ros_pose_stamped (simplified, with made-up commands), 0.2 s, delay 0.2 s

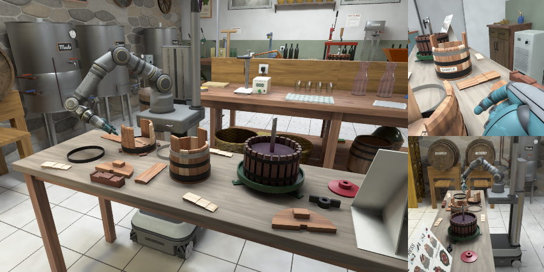R 406 -42 107, -58 50 -65, 67 74 -2, 39, tips 13 4 105, 13 74 105, 5 36 61. Base. Camera 1281 778 514, -86 -37 -36, -39 92 0
pose: {position: {x: 0.4063, y: -0.0423, z: 0.1068}, orientation: {x: -0.329, y: -0.846, z: -0.141, w: 0.395}}
gripper: {position: 0.0388}
thumb: {thumb_x: 0.0126, thumb_y: 0.0039, thumb_z: 0.1045}
index: {index_x: 0.0128, index_y: 0.0743, index_z: 0.1053}
middle: {middle_x: 0.0055, middle_y: 0.0363, middle_z: 0.0612}
base: {forward: 0.0000, left: 0.0000, turn_left: 0.000}

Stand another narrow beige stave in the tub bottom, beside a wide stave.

pose: {position: {x: 0.4518, y: -0.0625, z: 0.1074}, orientation: {x: -0.400, y: -0.868, z: -0.074, w: 0.284}}
gripper: {position: 0.0390}
index: {index_x: 0.0127, index_y: 0.0741, index_z: 0.1053}
middle: {middle_x: 0.0055, middle_y: 0.0363, middle_z: 0.0613}
